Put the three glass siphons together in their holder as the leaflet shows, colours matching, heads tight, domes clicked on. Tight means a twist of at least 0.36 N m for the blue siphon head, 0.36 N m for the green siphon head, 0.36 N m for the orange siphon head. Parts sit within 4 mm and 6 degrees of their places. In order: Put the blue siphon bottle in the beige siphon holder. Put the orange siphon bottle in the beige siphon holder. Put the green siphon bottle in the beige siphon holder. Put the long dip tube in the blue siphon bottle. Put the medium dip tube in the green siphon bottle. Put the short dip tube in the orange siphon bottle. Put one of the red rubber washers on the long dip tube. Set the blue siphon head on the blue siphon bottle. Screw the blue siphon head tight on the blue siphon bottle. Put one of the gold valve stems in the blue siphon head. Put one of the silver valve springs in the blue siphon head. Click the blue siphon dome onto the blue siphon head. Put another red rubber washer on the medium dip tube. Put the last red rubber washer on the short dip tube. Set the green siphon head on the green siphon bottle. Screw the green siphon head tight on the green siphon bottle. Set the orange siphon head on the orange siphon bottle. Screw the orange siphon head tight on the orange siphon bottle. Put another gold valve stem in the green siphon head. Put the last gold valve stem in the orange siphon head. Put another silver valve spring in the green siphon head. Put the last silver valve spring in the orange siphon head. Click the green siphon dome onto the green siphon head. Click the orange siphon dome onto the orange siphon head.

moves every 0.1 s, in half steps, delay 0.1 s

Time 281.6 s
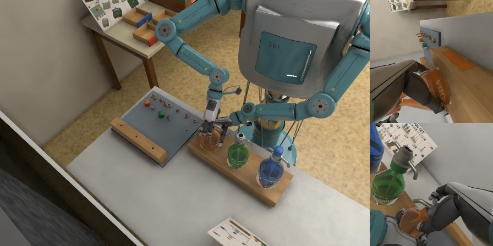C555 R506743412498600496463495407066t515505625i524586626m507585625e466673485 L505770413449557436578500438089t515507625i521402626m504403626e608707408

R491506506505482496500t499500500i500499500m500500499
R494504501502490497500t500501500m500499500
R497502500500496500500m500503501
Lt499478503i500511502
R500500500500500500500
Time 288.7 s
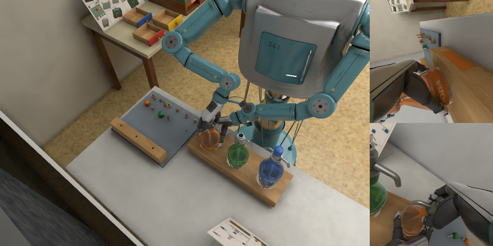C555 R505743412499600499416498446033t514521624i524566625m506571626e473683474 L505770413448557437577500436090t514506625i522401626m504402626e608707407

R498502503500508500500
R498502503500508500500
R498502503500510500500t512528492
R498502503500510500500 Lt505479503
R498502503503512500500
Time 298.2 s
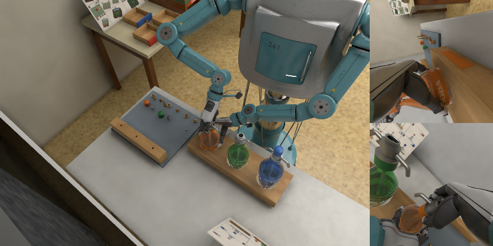C555 R505744413499600498441498419034t514522624i525569625m506571625e468677482 L505770413446557438575501434090t514507624i522401626m504402626e609707407

Lt502478503
Rt508515497i498493498m499492498 Lt501489502i500505501m500507500
Rt499500500i500499500m500499500 Lt499500500i500501500m500501500
Rt500499500i500501500m500501500 Lt500501500i500499500m500499500
Rt500499500i500502500m500502500 Lt500501500i500499500m500499500
Rt501499500i500502500m500502500 Lt500501500i500498500m500498500
Rt500498500i500502500m500502500 Lt500501500i500499500m500498500
Rt501492500i499508500m500507500 Lt500507497i500492497m500489498
Rt501489500i499514500m500511500 Lt501512494i499487494m500487496
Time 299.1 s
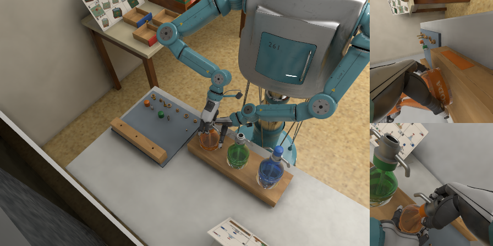C555 R505744413499600498440498420043t513517624i525575625m506576626e468677482 L505770413447557438576500435096t514513623i522396625m504397626e609707407

Rt502491500i499511500m500509500 Lt501512493i499486492m500490496
Rt501496500i499505500 Lt501504497i500491495
Rt501499500 Lt501499501i500496498
Ri500499500
hold
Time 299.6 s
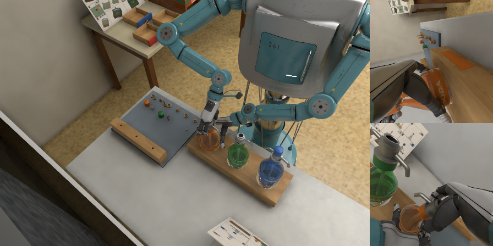C555 R505744413499600498440498420061t515509624i524585625m506585626e468677482 L505770413447557438576500435096t515520620i521387621m504387622e609707407

Lt500500499
Lt500499500
Lt500499500
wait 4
R500490500 L505498506
R500474500 L515494516e519512504
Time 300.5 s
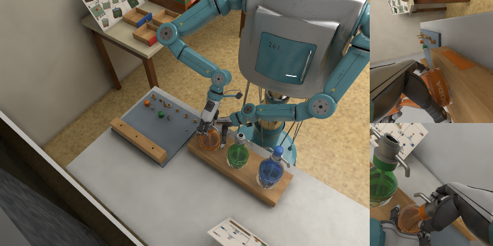C555 R505743413499600498440498420061t515509624i524585625m506585626e468677482 L505770414447557438576500435096t516519619i521387621m504387622e609707407

R500452500 L529490531e533518506
R500432500 L540486546
R500430500 L546482556
R500444500 L551482559
R500464500 L552482557
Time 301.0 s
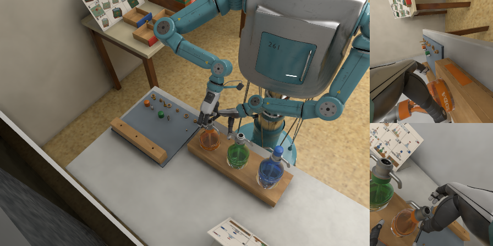C555 R505727413499600498440498420061t515509624i524584625m506585626e465671482 L517766427447558438576500435096t516519619i521387621m504387622e619712408

L549482558
L541484549e526512509
L531490535e518508506
L519494521e511504505
hold
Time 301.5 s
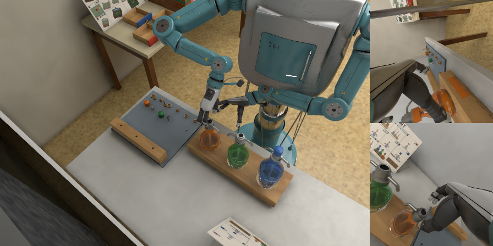C555 R505726413499600498440498420061t515509624i524584625m506585626e465671482 L525763437447557438576500435096t516519619i521387621m504387622e625715410

hold
R500500500 L500500500
hold
L500500500
Rt500498501i499503501m500495498
Rt500491501i497510501m499481489
Rt500484500i494513500m499463468
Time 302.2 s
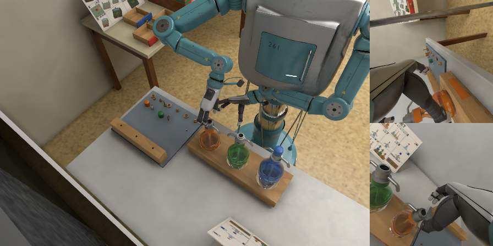C555 R505726413499600498440498420062t515506625i523589626m506577622e465670482 L525763437447557438576500435096t516519619i521387621m504387622e625715410

Rt500482498i494517497m500466460
Ri494512498m501481463
hold
hold
Rm500500497
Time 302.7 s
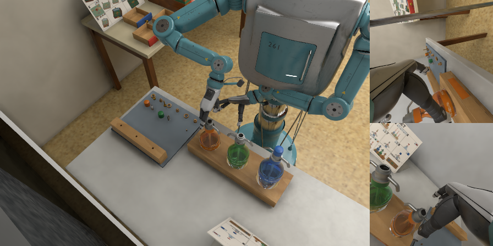C555 R505726413499600498440498420071t515488623i515605624m506544576e465670482 L525763437447557438576500435096t516519619i521387621m504387622e625715410

R499502502t500506501i500498501m500500498
R487506511t500512501i500493501
R472514524500504500500t500515501i500488501
R454522543500508500500t500512500i500488500e488486558
R441530558500510500500t500511500i500488500e487480577
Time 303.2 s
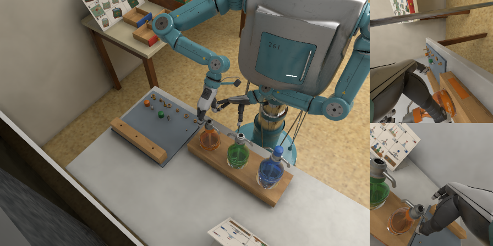C555 R499729418499600498438498422050t515503625i515593625m506544574e463669489 L525763437447557438576500435096t516519619i521387621m504387622e625715410

R431534568499514502500t500513500i500488500e490478589
R429538574499516502500t500514500i500487500
R429538577499518502500t500512500i500488500
R429536577499518502500t500509500i500488500
R430536580500518500500t500508500i500488500
